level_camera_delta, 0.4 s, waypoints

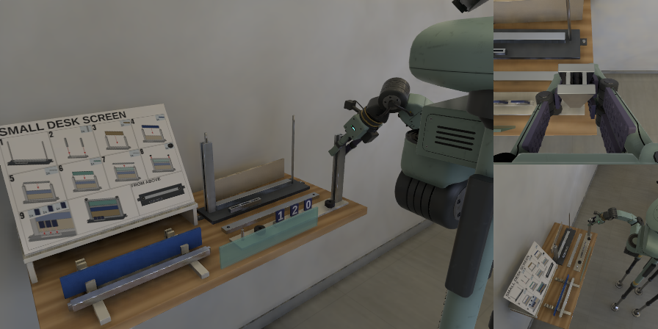R 272 329 1017, -39 74 55, 81 0 58, 27. Base. Camera 1310, -1 34 94, 100 3 0

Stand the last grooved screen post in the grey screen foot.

R486393516500500500473 B500500500
